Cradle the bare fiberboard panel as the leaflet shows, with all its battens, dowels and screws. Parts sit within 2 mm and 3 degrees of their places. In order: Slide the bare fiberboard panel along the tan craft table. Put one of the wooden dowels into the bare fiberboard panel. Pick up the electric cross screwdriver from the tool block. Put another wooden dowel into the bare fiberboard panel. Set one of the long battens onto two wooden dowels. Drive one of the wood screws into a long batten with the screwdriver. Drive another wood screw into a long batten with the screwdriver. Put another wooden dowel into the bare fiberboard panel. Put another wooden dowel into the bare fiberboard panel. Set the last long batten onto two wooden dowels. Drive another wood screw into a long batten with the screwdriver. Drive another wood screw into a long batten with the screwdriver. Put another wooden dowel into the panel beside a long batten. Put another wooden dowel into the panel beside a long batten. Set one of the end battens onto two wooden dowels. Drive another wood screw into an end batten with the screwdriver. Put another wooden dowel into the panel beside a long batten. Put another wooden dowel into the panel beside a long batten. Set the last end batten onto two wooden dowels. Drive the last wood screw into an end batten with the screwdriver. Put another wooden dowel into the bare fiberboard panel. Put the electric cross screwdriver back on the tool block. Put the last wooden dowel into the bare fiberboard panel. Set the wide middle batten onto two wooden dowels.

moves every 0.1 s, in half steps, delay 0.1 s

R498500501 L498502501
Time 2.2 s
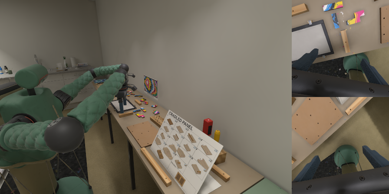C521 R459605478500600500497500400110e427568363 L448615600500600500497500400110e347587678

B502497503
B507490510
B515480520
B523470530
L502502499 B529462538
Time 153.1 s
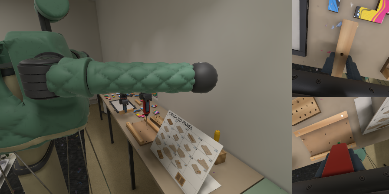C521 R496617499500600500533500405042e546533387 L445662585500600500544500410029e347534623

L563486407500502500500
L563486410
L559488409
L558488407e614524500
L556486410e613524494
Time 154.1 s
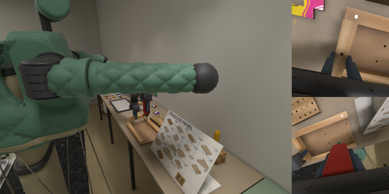C521 R497617499499600500533500405042e546533387 L472660548500600500544500410029e391544624

hold
hold
L498504496
L499514497
L499514497
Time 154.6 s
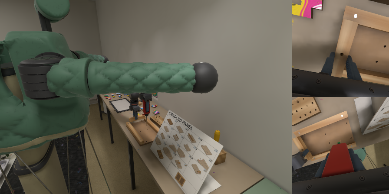C521 R496617499500600500533500405042e546533387 L471661547500600500544500410029e392545624

L498510499
L497510498
L497514498
L497518498
L499518497
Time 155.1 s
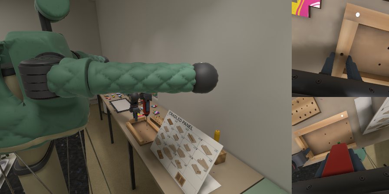C521 R496617499500600500533500405042e546533387 L471666548500600500544500410029e393547624

hold
hold
L499500497
L499498497501500498510
L499496497501500498509
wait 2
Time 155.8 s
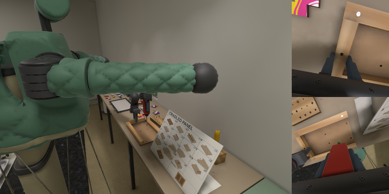C521 R496617499499600499533500405042e546533387 L471667548499600500544500410029e394548623

hold
hold
hold
hold
L500494500
L508480503
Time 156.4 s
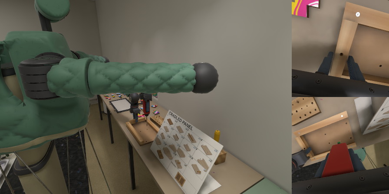C521 R496617499500600500533500405042e546533387 L472667548500600500544500410038e394548623

L517468507
L515474506
L504488501
hold
L498498496500500500462
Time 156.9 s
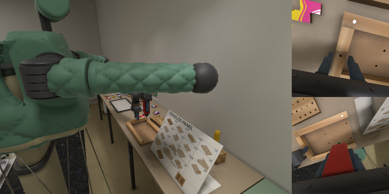C521 R496617499500600500533500405042e546533387 L474662549500600500544500410038e393546624

hold
hold
hold
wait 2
L498498499
L498508499
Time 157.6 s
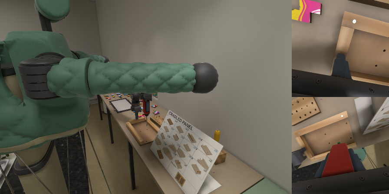C521 R496617499500600500533500405042e546533387 L474663549500600500544500410000e393546624

L496520499e517506497
L496526499
L494534498
L493542500
L493548500
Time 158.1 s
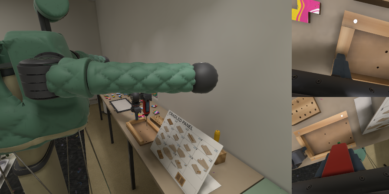C521 R496617499500600500533500406042e546533387 L474665549500600500544500410000e394547623

L493546500
hold
hold
hold
L496512499
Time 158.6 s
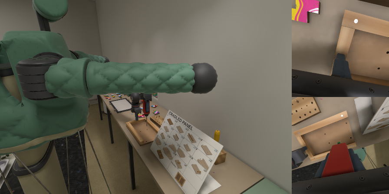C521 R496618499500600500533500405042e546533388 L474666549500600500544500410000e395547623

L500488500
L519478508e513492499
L539476514e528486497
L548486515
L546498517
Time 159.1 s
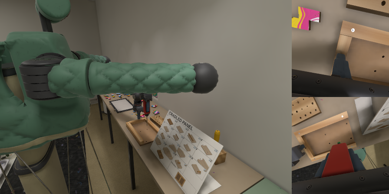C521 R497617500499600499533500405042e546533387 L480664552500600500544500410000e396546623

L528516512
L510530507
L494536501
L493538503
L493542503
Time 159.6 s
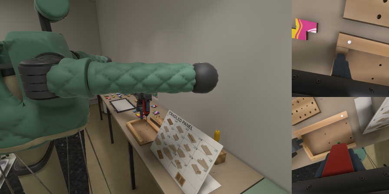C521 R496617499500600500533500406042e546533387 L485666554500600500544500410000e400547622

hold
hold
hold
L496512499
L495486497e502494501
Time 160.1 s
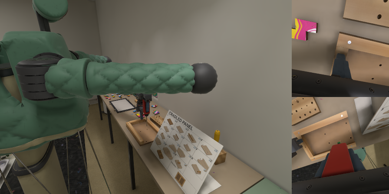C521 R496617499500600500533500405042e546533388 L485666554500600500544500410000e401548622

L479476488e493488503
L455472477
L425480461
L411490454
L419500459
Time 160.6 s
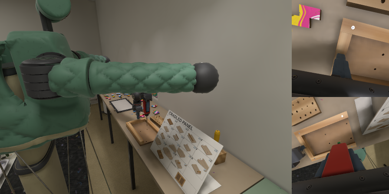C521 R496617499500600500533500405042e546533387 L475663549500600500544500410000e395546624

L441510472e490506500
L468522486
L489530495
L497534498
L497534501
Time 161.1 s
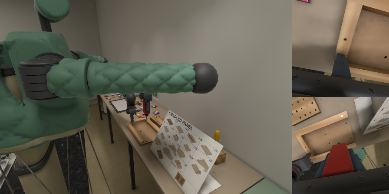C521 R497617499499600499533500405042e546533387 L464666544500600500544500410000e390548624

L496538502
L496536502
hold
hold
R508498527 L496512502
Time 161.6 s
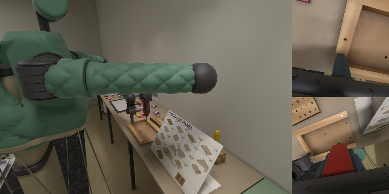C521 R496617499500600500533500406042e546533388 L464667544501600500544500410000e390548624

R515500556 L496488502
R522500585 L496454502
R525498602e485510586 L495428497499500497500e478468507
R527498610e481508596 L488444489500500486500
R527502610e476512600 L485482487499500473500
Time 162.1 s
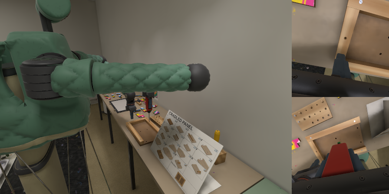C521 R502619519499600499533499406042e544535401 L464658545502600500544499410000e386545625

R529504611e472522599 L481506485498500467500
R530504612e465524605 L484508484498500464500
R532506613e461524604 L484508484497498462500
R535506613e455524605 L486508485497498462500
R533506612e450524606 L485506487497500462500
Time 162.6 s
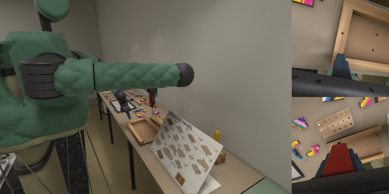C521 R509621548499600499533499405042e537538425 L460659542531595498542484411000e372545625

R529506607e444522607 L489504488497500464500
R521516579 L488514489499500477500
R514522548 L490520490500500490500
R509518516 L494522494
L499516494
